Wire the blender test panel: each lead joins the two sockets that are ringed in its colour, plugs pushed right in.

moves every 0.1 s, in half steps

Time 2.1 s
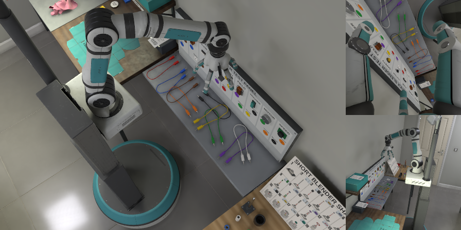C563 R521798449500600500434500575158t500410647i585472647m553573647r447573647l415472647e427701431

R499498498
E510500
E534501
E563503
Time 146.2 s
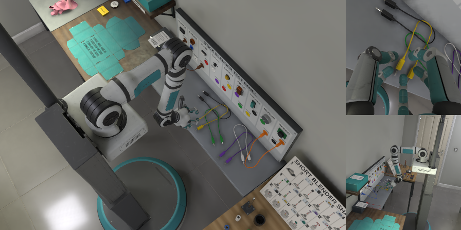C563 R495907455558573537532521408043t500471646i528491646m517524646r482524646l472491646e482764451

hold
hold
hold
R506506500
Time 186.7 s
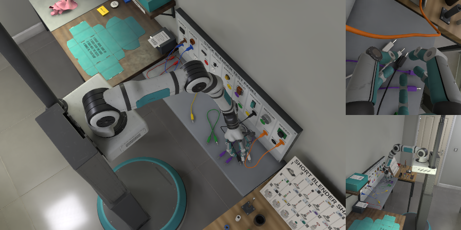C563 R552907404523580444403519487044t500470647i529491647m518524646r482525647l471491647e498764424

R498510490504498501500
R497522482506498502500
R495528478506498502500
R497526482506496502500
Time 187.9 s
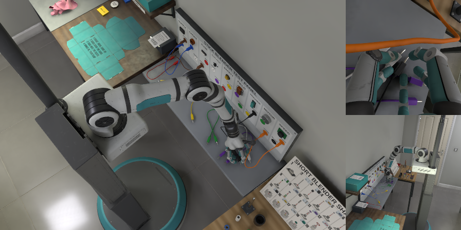C563 R553916398522583449403517486043t500470647i529491647m518524646r484523645l471491647e499770418

Rr498501502
Rr497502502
hold
Rr496503502
Rr495503502l500499500
Rt500502500i498500500m499499500r498501502l502500500
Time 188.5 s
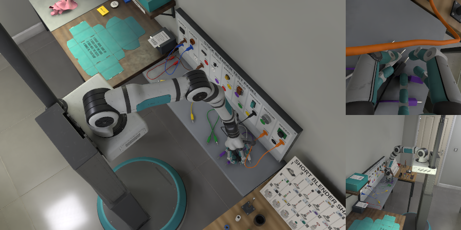C563 R553916398522583449403517486042t500470647i529491647m518524646r485523646l472491647e499770418

R498506496500502500500t500505500i495502500m497496500r501497501l505501500
R500508497500504500500t500508500i492503500m495493500r503494501l508503500
Rt500505500i490503500m494491500
Rt500505500i495502500m497496500r500497501l498500500
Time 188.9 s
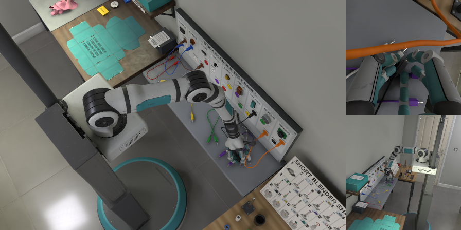C563 R553916398521583449402517488029t500477647i522493647m514519647r489518646l478492647e499771418

R500504497498500499500t500505500i495501500m497496500r500497501
R500504497t500510495i487504493m492490493r505489494l514505493
Rt500518489i475508483m484479483r513478484l528509484
Rt500524484i469510475m481474475r518472475l537512475
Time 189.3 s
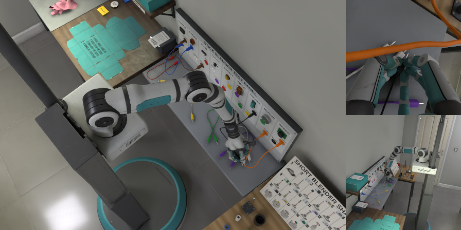C563 R553917398521583449402517488009t500487642i509497641m506508641r495513643l484492644e499772418

Rt500515491i480507485m487483485r512477483l528513481
Rt500511494i484506488m489485488r510479485l521514484
Rt500511493i483506488m489485487r510479484
Rt500511493i484505488m489485487r510479484
R498498499t500510494i485505489m490486489r510481486l520511485
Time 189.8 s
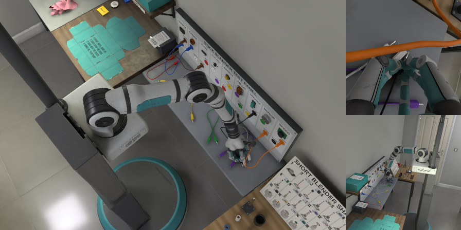C563 R553917398521583448402517488005t500490641i507498640m505507641r496512643l489490643e499772418

Rt500503497i493503494m495493494r505488491l512508491
R498496499t500490502i508497502m504506502r495501499l497502499
Rt500481505i520494506m511516505r488511503l485498503
Rt500482505i520494506m511516506r487512504l483498504
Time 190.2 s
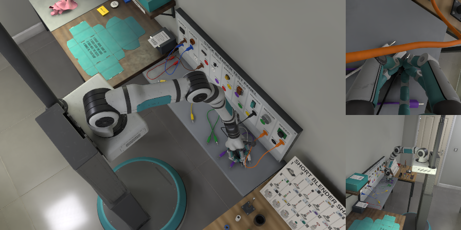C563 R553917398521583448402517488018t500481643i514495642m509512643r492516643l484490644e499772418

Rm509512504r487511504l484499503
Rr489510503l487501502
Rr489510503l489502501
Ri501500500r489510503l490502502
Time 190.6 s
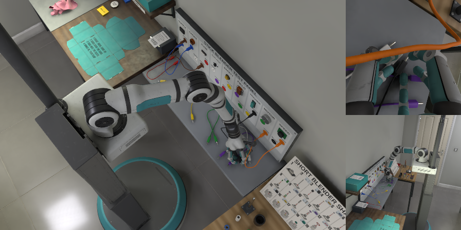C563 R554916397521583448402517488041t500470647i528491647m518524647r485522644l473490645e499772418

Rr490509504
R494502500r490509504
R494500500r490509505l491501503
R496500502r490510505
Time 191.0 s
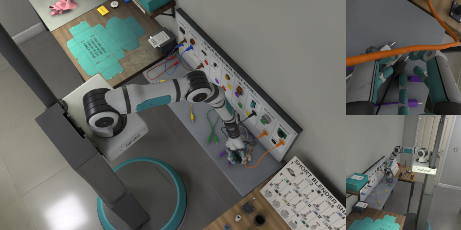C563 R554916397521583449402517488043t500470647i529491647m518524647r483523645l470491646e499771418

R496496502l493501502
R496492502l494500502
R496484505l497499501
R496476507l502499500
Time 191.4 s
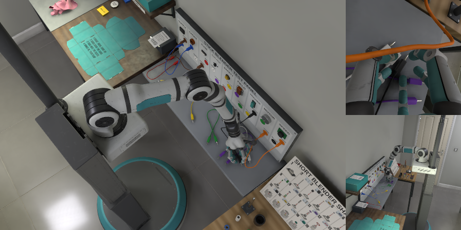C563 R553914398521583449402517487050t500470647i529491647m518524647r476530649l464492648e499769418

R498470512r499501500l506499499
R498470514r506495498l506500499
R498474514r508493497l505500499
R498480512
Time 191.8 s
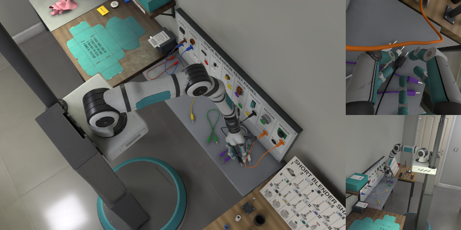C563 R553908401521583449402517487048t500470647i529491647m518524647r479528648l470491647e499763420

R498488506
hold
Rr501499500
hold
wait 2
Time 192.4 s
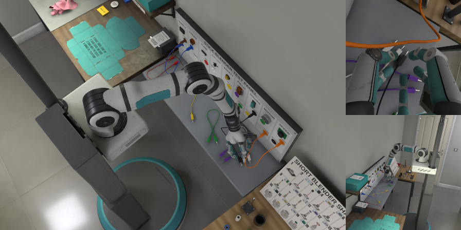C563 R553907402521583448402517488044t500470647i529491647m518524647r482524647l471491647e499762421

R501510490498496499500
R500524482498492499500
R498530477498492499500
R500530482498492499500
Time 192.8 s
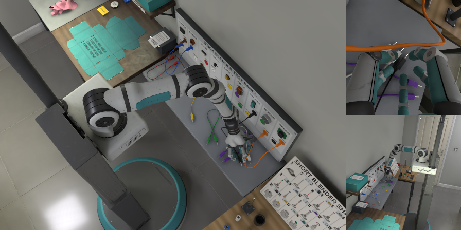C563 R554910400523582448403518484044t500470647i529491647m518524647r483524647l471491647e499766419

R499526489
R500520494
R500510494
R502506491
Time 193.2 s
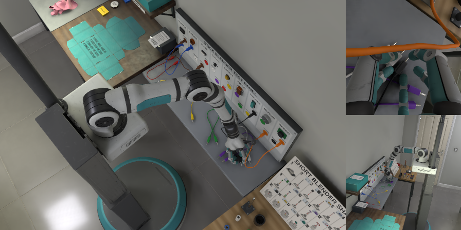C563 R554915397525582449403518481044t500470647i529491647m518524647r483524647l472491647e499770418

R502504491
R501502493r499500500l499500500
hold
hold
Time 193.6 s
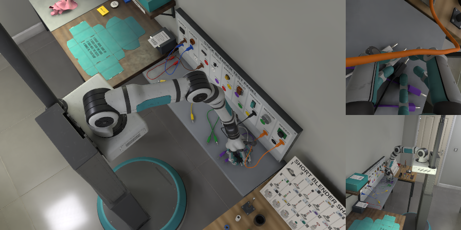C563 R554916396525582449403518481044t500470647i529491647m518524647r484524646l473490646e499771417

Rr498500500
hold
R498502496t500502500i498500500m499499500r499499500l500501500
R498504496t500505500i495502500m497496500r502496500l504502500
R498506496t500509500i492503500m495493500r504493500l507503500
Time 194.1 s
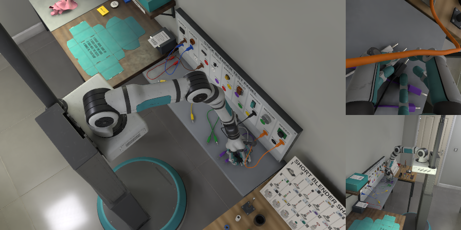C563 R554916396525582449403518481039t500473647i526492647m516522647r485523646l475491646e499771417

R500506497t500508500i490503500m494491500r505491501l509504501
Rt500507497i491503496m494492496r504493497l508504497
Rt500506497i491503496m494493496r504493496l508503496
R497502497t500507497i492503496m495494496r504493496l509503495
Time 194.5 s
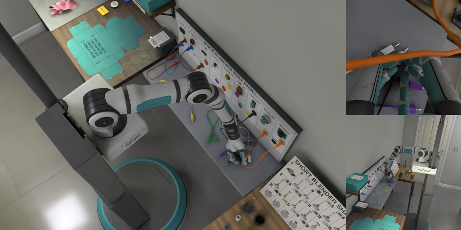C563 R555917396525582449403518481019t500482644i515495644m509513644r491517644l482493645e499772417

Ri494502498m496495498r502493497l509504496
Rt500505499i495501498m497495498r502492497l509504496
Rt500503499i496501498m498496498r502492497l508505496
Rt500503499i495502497m497496497r502491496l509506495
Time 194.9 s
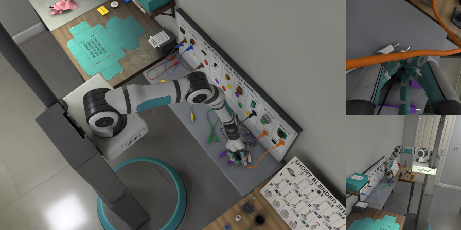C563 R555917396525582449403518481011t500487643i511496642m507510643r494515644l485492645e499772417

Rt500503499i494502497m496495497r503490496l510507495
Rt500504498i494502496m495494496r503489494l511508493
Rt500505498i493502496m495493496r504488494l512508493
Rt500505497i492503495m494492494r504487493l513509492
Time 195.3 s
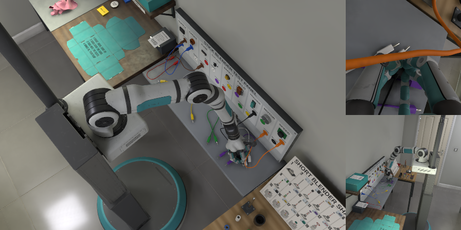C563 R554917396525582449403518481009t500488643i509497641m507509642r495514644l486491644e499772417

R498496499t500506497i491503495m494491494r505487492l514509491
R494490498t500507496i490504494m493490493r505486491l515510490
R490480494t500508496i489504493m492489492r506485491l515510490
R480472486t500508495i488504492m491489491r506484490l516510489
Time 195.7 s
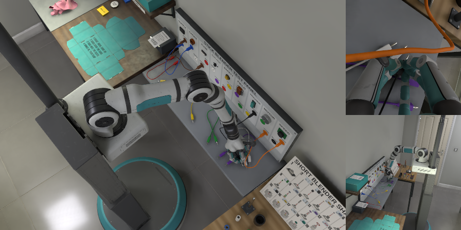C563 R553914395525582449403518481008t500489643i508497641m506509642r495514644l487491644e500770417

R468466479t500509495i487504491m491488490r507483489l517511488
R456464468t500509494m491487489r508482487l518511487
R449466465t500510494i486504490m490486489l519511487
R453474469
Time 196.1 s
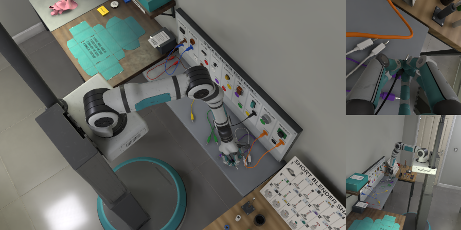C563 R544907389525582449404518481007t500490642i508498641m506508642r496514643l488492644e501759415

R465482476r508481487
R479492485i485505489m490486488l519512485
hold
Rt500510493r508481486
hold
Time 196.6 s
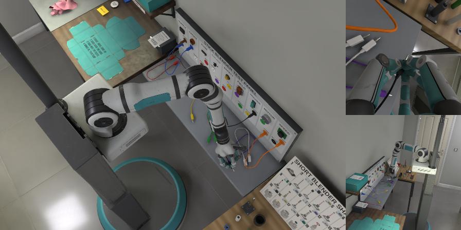C563 R541906386525582449403518481007t500490642i508498641m506508642r496514644l488492644e501756413

R498494499t500512492i483505487m488484486r509479484l521512483
R497482500497494497500i482506486m487483485r510478483l522513482
R497466500495488496500t500513491i481506485m487482484r511477482l523513481
R497444503492482494500m487482483
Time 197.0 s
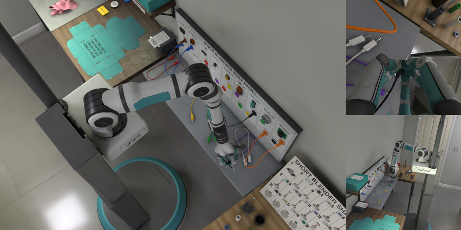C563 R541903387529581448405519477006t500490642i507498641m506508642r496513643l488492644e500753414

R497428503489476491500t500514491m487481483r511476481l524514481
R497416503486472488500t500514490i480506484m486481482r511476480l524514480
R497410503485470490500t500515489i479507482m485479480r512474478l526515478
R500408506485470490500
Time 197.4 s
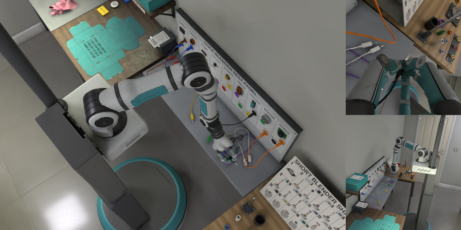C563 R541885387545573449413522456006t500491642i507498641m506508642r496513643l488492644e497739415

R505408507488472490500l526514478
R515412513489478491500r512475479
R529418519492484494500
R536430522495486496500
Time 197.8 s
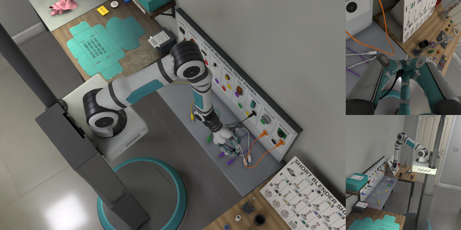C563 R544868390557567452422523441006t500491642i507498641m506508642r496513643l488492644e492724416

R539444522498486499500
R536466517500480500500
R531482510500472500500
R526494503500466500500
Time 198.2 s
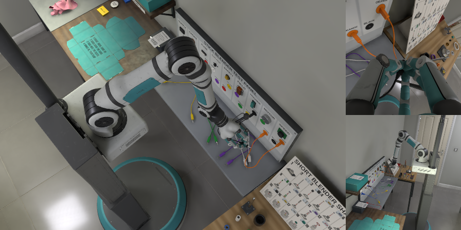C563 R553858395565566461434523429006t500491642i507498641m506508642r496513643l488492644e489718413

R526498501500464500500
R526502501501464498500
R523502501501462498500
R523502501500462500500
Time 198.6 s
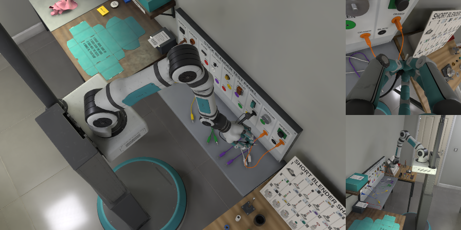C563 R559858396573565480455523414006t500491642i507498641m506508642r496513643l488491644e491718405

R523502501500462500500
R524502502503462500500
R524502502503462500500
R523502501500464500500
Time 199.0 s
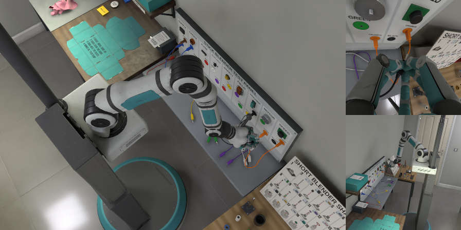C563 R564859397575566498477523405006t500491642i507498641m506508642r496513643l488492644e492719396

R523502501500464500500
R523508501500462500500
R524518499500462503500
R524536497498464506500
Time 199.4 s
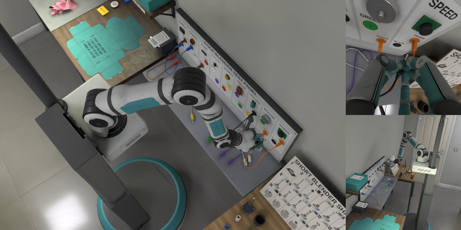C563 R570862398572566521507523403006t500491642i507498641m506508642r496513643l488492644e494723387

R525552495495466509500
R522568495495468512500
R524574497495472512500
R524568502495478509500
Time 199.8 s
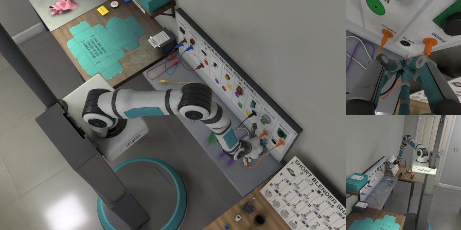C563 R576876397560573534527521406006t500491642i507498641m506508642r496513643l488492644e499737382

R523556507498486506500
R518538510497492503500t500515489i478506482r513474478
R514522512
R506508508
